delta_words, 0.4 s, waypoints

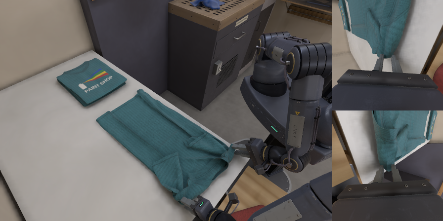R 300 720 415, -56 64 53, -47 -77 44, 22. L 74 720 199, -55 64 53, 47 77 -44, 22. Base. Camera 756, 0 75 66, 100 0 0

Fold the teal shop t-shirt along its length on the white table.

R right 5 up 18 near 13 tipnear 5 tipright 5 open 8 L right 10 up 17 near 8 tipnear 5 tipright 5 open 8 B500500500
